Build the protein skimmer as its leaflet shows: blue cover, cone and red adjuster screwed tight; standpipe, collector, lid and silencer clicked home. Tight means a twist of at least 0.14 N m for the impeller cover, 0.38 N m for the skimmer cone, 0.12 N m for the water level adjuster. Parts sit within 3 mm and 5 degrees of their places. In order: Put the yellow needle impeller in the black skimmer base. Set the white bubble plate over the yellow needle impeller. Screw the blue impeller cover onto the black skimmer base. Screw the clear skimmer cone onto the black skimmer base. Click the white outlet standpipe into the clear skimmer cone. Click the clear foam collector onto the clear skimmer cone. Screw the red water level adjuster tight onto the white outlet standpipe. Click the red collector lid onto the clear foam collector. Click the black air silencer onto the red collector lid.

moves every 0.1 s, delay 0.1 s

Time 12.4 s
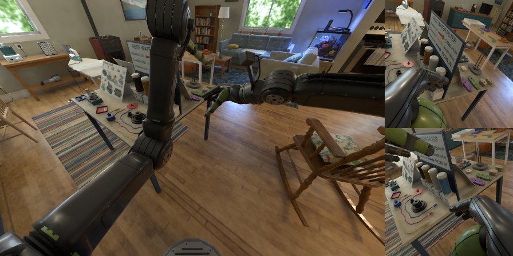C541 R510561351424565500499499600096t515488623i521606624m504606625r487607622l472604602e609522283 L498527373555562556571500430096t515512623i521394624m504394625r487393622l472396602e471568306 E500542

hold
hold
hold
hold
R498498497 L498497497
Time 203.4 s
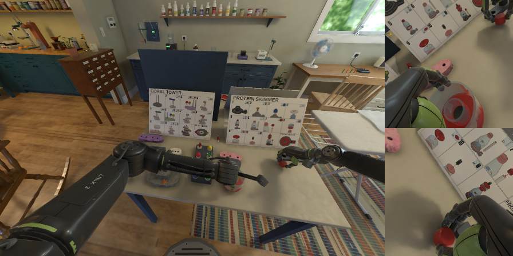C541 R618645347500600500462500593025t516526624i524566625m507567625r490542556l478541551e628557260 L546633319516599493462500408084t516501624i524402625m506402625r490458556l478458551e451580307 E500542

R487449494500511500500 L487449485500489500500
R486447494500514500500 L485447484500487500500e507472508
R486447494500515500500 L485446483500487500500t500485500e509454511
R485446494500515500500 L485445483500486501500e511442510
R485447494500514500500 L485448483500487501500e510436506
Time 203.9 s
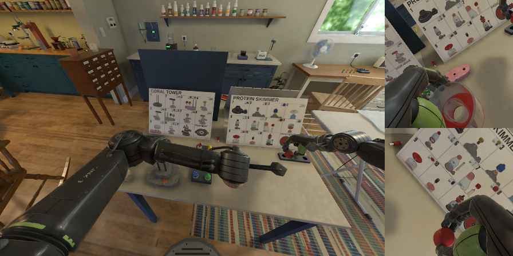C541 R612619345500600501483499599025t516526624i524566625m507567625r490542556l478542551e632551248 L539607313517598497481500402084t516501624i524402625m506402625r490458556l478458551e452567311 E500542

R485445495500514501500 L486452484500488500500e507437501
R484446494499515501500 L489464488500491500500e505449497
R484446494499514500500 L493476492500494500500e503463496
R485449495500513500500 L496488496e503481497
R486453496500512500500
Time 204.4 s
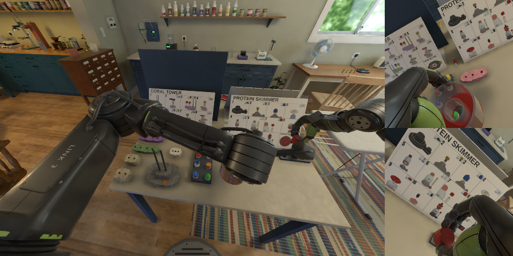C541 R604590342501600501510499599025t516526624i524566625m507567625r490542556l478542551e632548247 L533586307517599500500500400084t516501624i524402625m506402625r490457556l478458551e454540312 E500542

R489466496499509500500
R492478497499505500500
R496489498
R498495498500501500500
R499498499
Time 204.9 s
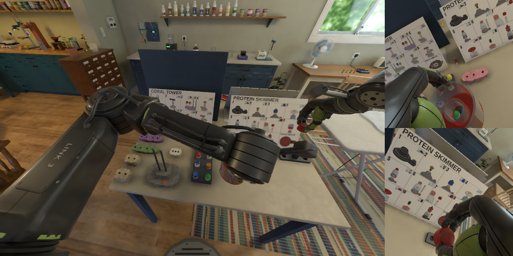C541 R600575341501600501524499597025t516526624i524566625m507567625r490542556l478542551e631544251 L533586306517599500501500400084t516501624i524402625m506402625r490457556l478458551e455538312 E500542

Rt500512497r500501500 Lt499485501
hold
hold
hold
R499500498
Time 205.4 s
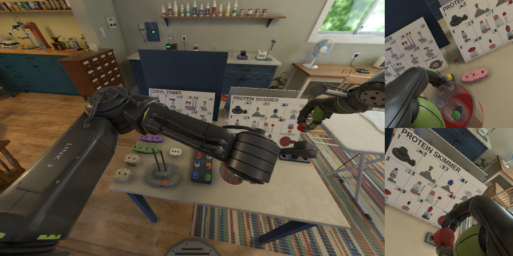C541 R600574341501600501525499597025t515526624i524566625m507567625r490543556l478542551e631544251 L533586306517599500501500400084t514501624i524402625m506402625r490457556l478458551e454538312 E500542

hold
hold
hold
Lt502485501 B500501499
B498505495
R498498499 B496511490
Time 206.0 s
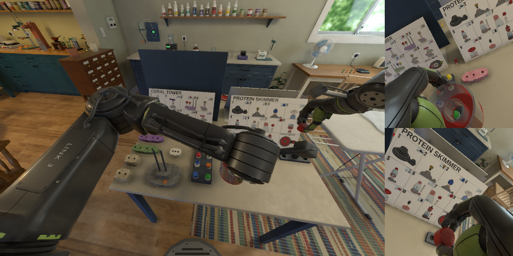C541 R600575341501600501525499597025t515526624i524566625m507567625r490543556l478542551e631544251 L533586306517599500501500400084t514501624i524402625m506402625r490457556l478458551e454538312 E500542

B493517484
B491522479
B490528474
B489534468
B487538463
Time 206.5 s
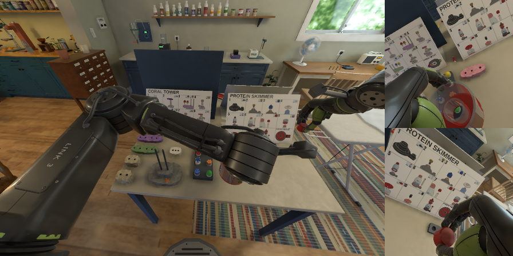C541 R600575340501600501525499597025t515526624i524566625m507567625r490543556l478542551e630544251 L532586306517599500501500400084t515501624i524402625m506402625r490457556l478458551e453538312 E500542

B485542459
B483547456
B482552452
B481555448
B481559444
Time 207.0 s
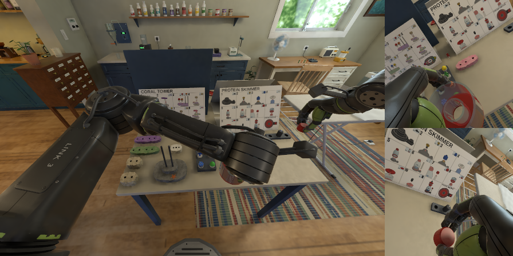C541 R600575340501600501525499597025t515526624i524566625m507567625r490543556l478542551e630544251 L532586306517599500501500400084t515501624i524402625m506402625r490457556l478458551e453538312 E500542

B480562442
B479564440
B478566437
B478568436
B478569436
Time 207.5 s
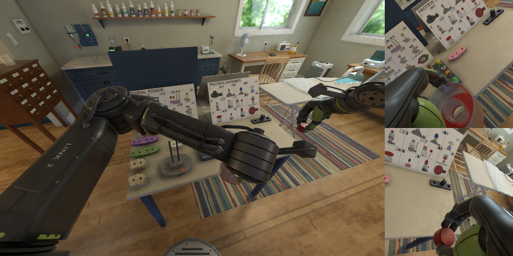C541 R600575341501600501525499597025t515526624i524566625m507567625r490543556l478542551e630544251 L533586306517599500501500400084t515501624i524402625m506402625r490458556l478458551e454539312 E500542

B477570434
B477569435
B478569435
Rt502512497 B478568436
B478566437
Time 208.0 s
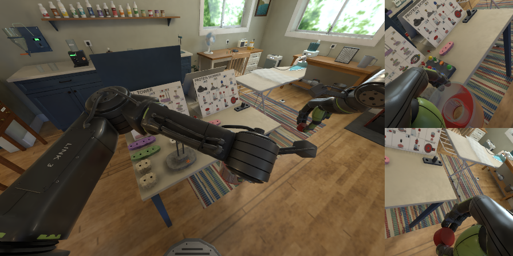C541 R600575341501600501525499597025t515526624i524566625m507567625r490543556l478542551e631544252 L533586307517599500501500400084t515501624i524402625m506402625r490457556l478458551e454539312 E500542

B479564440
B480563441
B480560444
B481557446
B482552450
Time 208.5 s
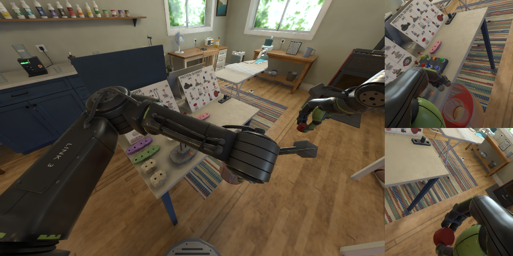C541 R600575341501600501525499597025t516526624i524566625m507567625r490543556l478542551e631544252 L533586307517599500501500400084t515501624i524402625m506402625r490457556l478458551e454539312 E500542

B483549454
B485544458
B486540462
B488534468
B489529473
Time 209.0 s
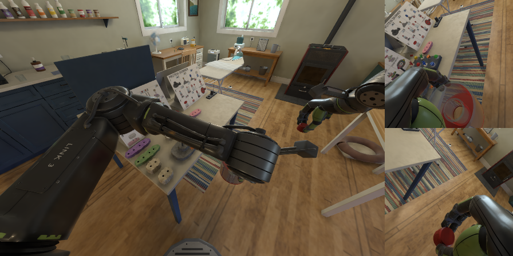C541 R601575341501600501525499597025t516526624i524566625m507567625r490543556l478542551e632544252 L533586307517599500501500400084t515501624i524402625m506402625r490457556l478458551e455539312 E500542

B491523478
B493519482
B496513487
B497507493
B499502498
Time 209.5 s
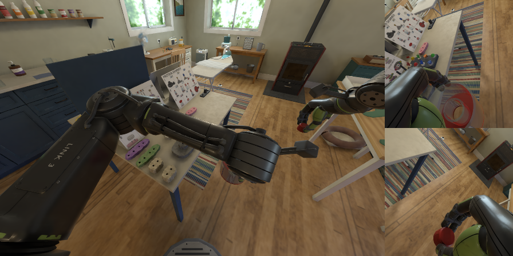C541 R601575341501600501525499597025t516526624i524566625m507567625r490543556l478542551e632544251 L534586307517599500501500400084t515501624i524402625m506402625r490457556l478458551e455539312 E500542

B500503500
B500506499
B500509497
B500513495
B499517494
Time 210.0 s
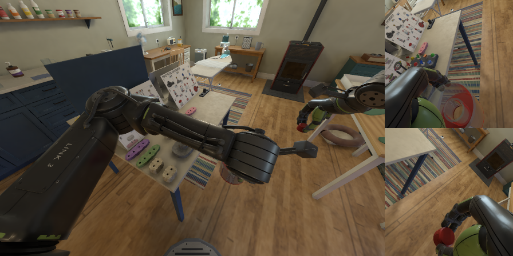C541 R600575341501600501525499597025t516526624i524566625m507567625r490543556l478542551e630544251 L533586306517599500501500400084t515501624i524402625m506402625r490457556l478458551e453538312 E500542

B499520494
B499522493
B500525492
Lt500485501i500508502 B500529491
B499532489
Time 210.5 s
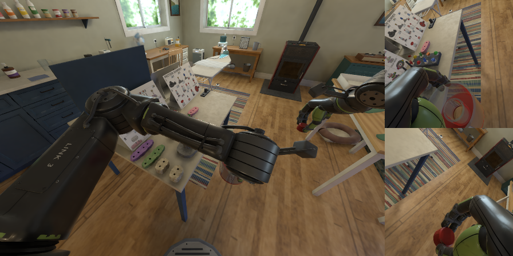C541 R600575341501600501525499597025t516526624i524566625m507567625r490543556l478542551e631544251 L533586306517599500501500400084t515501624i524402625m506402625r490457556l478458551e454538312 E500542

B499536488
B499538488
B499541487
B499544486
B499547485
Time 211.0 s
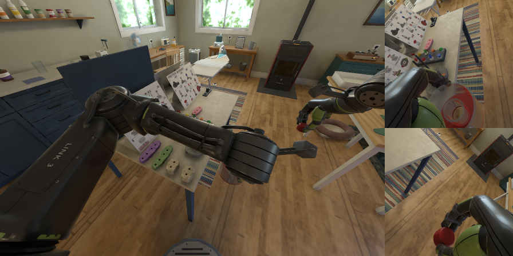C541 R600575341501600501525499597025t516526624i524566625m507567625r490543556l478542551e631544251 L533586306517599500501500400084t515501624i524402626m506402625r490457556l478458551e454538312 E500542

B499549484
B499552483
B499554482
B499556482
Rt500512497 B499559481
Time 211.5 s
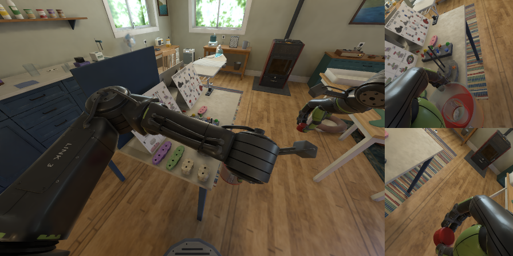C541 R600575341501600501525499597025t516526624i524566625m507567625r490543556l478542551e631544251 L533586306517599500501500400084t515501624i524402626m506402625r490457556l478458551e454539312 E500542

B499561480
B499563479
B499565479
B499567479
B499567479
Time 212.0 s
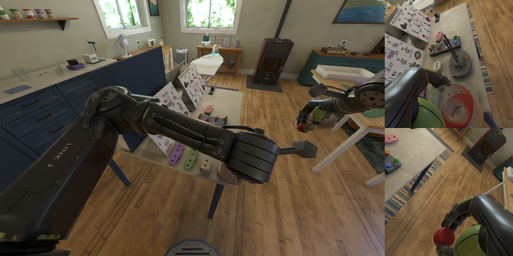C541 R600575341501600501525499597025t515526624i524566625m507567625r490543556l478542551e630544251 L533586306517599500501500400084t515501624i524402626m506402625r490457556l478458551e454539312 E500542

Lt502484501i499508501m500506500 B499569477
B499572476
B499572477
B499572477
B499574476
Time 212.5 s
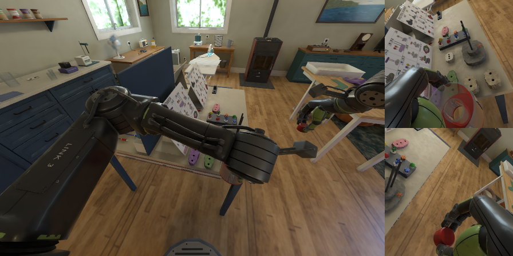C541 R600575341501600501525499597025t515526624i524566625m507567625r490543556l478542551e631544251 L533586306517599500501500400084t516501624i524402626m506402625r490457556l478458551e454539312 E500542

B499575476
B499575476
B499575475
B499577475
B499576475
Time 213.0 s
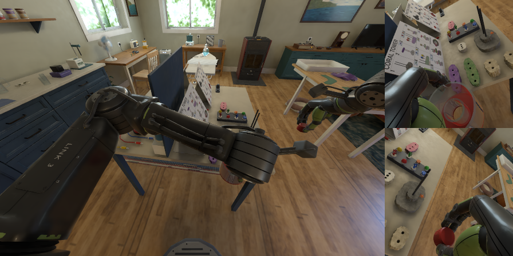C541 R600575341501600501525499597025t515526624i524566625m507567625r490543556l478542551e631544251 L533586306517599500501500400084t516501624i524402626m506402625r490457556l478458551e454539312 E500542

B499577475
B499576475
B499575476
B500576476
B500575476
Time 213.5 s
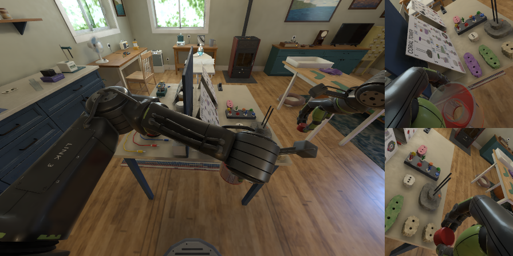C541 R600575341501600501525499597025t515526624i524566625m507567625r490543556l478542551e631544251 L533586306517599500501500400084t516501624i524402626m506402625r490457556l478458551e455539312 E500542

B499573476
B499573476
B499572477
B499572477
B499570477
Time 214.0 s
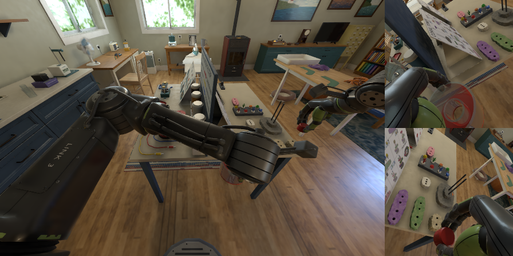C541 R600575341501600501525499597025t515526624i524566625m507567625r490543556l478542551e631544251 L533586306517599500501500400084t516501624i524402626m506402625r490457556l478458551e455539312 E500542

Lt500484501i499508501m501506500 B499568478
B499566478
Rt502512497 B499564479
B499563480
B499561480
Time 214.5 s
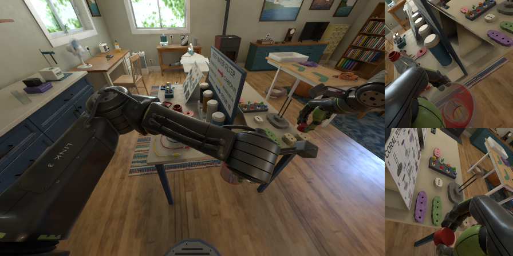C541 R600575341501600501525499597025t515526624i524566625m507567625r490543556l478542551e631544251 L533586306517599500501500400084t515501624i524402625m506402625r490457556l478458551e455539312 E500542

B499559481
B499557482
B499554483
B499552483
B499549484
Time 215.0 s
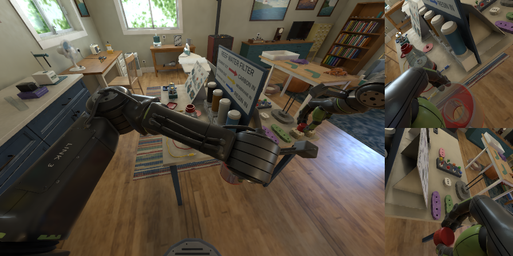C541 R600575341501600501525499597025t516526624i524566625m507567625r490543556l478542551e631544251 L533586306517599500501500400084t515501624i524402625m506402625r490457556l478458551e455539312 E500542

B499547484
B499544486
B499542486
B499538487
B499536488
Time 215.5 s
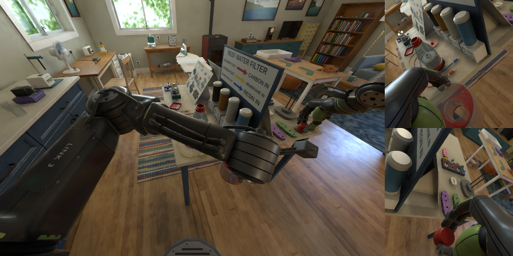C541 R601575341501600501525499597025t516526624i524566625m507567625r490543556l478542551e631544251 L533586306517599500501500400084t515501624i524402625m506402625r490457556l478458551e455538312 E500542

B499533490
B499530491
B499526491
B500523492
B500520494
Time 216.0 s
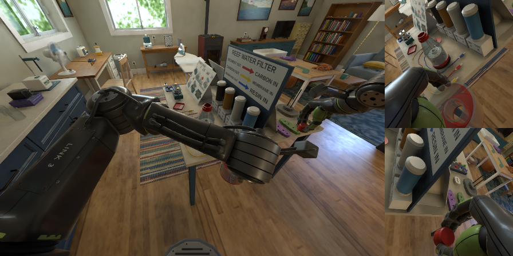C541 R601575341501600501525499597025t516526624i524566625m507567625r490543556l478542551e631544251 L533586306517599500501500400084t515501624i524402625m506402625r490457556l478458551e455538312 E500542

B500517495
B499513496
B499510497
B500507498
hold
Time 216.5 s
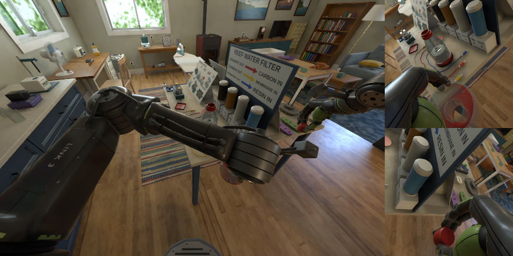C541 R601575341501600501525499597025t516526624i524566625m507567625r490543556l478542551e631544251 L533586306517599500501500400084t515501624i524402625m506402625r490457556l478458551e455538312 E500542

B501502498
B503505496
B506509493
B509514490
B512519487
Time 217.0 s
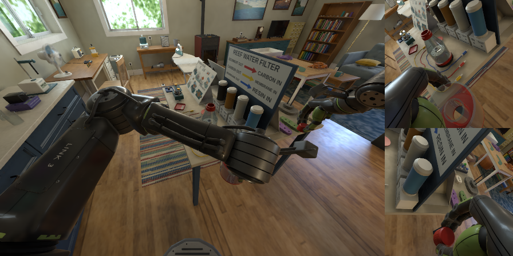C541 R600575341501600501525499597025t516526624i524566625m507567625r490543556l478542551e630544252 L533586306516599500501500400084t515501624i524402625m506402625r490457556l478458551e453539312 E500542

B515523483
Lt502484501m499506500 B519527480
B522531477
B524535474
B526538471
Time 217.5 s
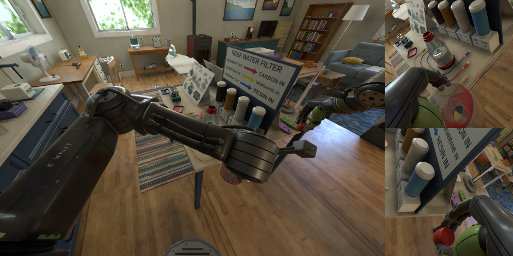C541 R600575341501600501525499597025t516526624i524566625m507567625r490543556l478542551e630544252 L533586307517599500501500400084t516501624i524402625m506402625r490457556l478458551e454539312 E500542

B529542468
Rt500512497 B532545466
Lt500485501m501506500 B533547464
B535550462
B537553460
